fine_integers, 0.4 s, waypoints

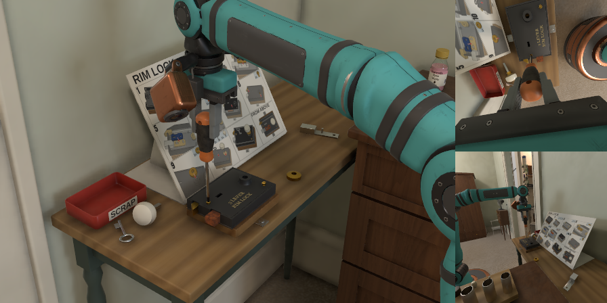R 696 151 223, 0 0 -100, -85 -52 0, 31. Base. Camera -200 497 725, 79 -35 -50, -40 -92 1
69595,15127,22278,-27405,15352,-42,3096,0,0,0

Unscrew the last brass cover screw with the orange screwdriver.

69393,14973,22149,-30397,7929,-41,2271,5,-18,1
